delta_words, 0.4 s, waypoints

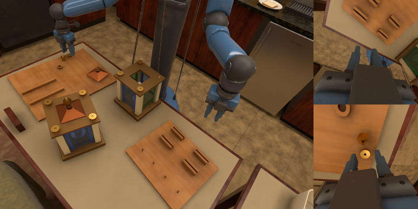R -404 719 917, 0 100 -1, -91 0 41, 44. L 276 545 417, 0 100 0, -93 0 37, 28. Base. Camera 765, 10 77 63, 99 -13 0

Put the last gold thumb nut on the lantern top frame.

R right 1 down 19 near 2 tipaway 1 L right 0 B500500500
